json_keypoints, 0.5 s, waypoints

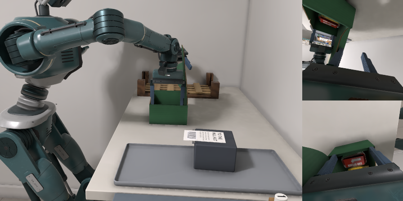R 507 -61 93, 0 1 -100, -100 0 0, 100. L 574 202 181, 41 -78 -47, 89 46 1, 55. Base. Camera 519 -1150 410, -6 96 -28, 100 7 2
{"right": {"points": [507.4, -61.8, 212.5, 567.2, -60.9, 92.5, 447.5, -61.5, 92.5]}, "left": {"points": [524.8, 296.2, 237.5, 607.5, 219.8, 181.5, 540.7, 185.1, 180.7]}, "base": [0.0, 0.0, 0.000]}

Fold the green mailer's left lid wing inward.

{"right": {"points": [507.2, -61.8, 203.0, 566.2, -60.4, 82.5, 446.0, -61.7, 83.5]}, "left": {"points": [547.8, 247.0, 233.3, 601.0, 149.6, 176.9, 535.8, 136.9, 176.4]}}
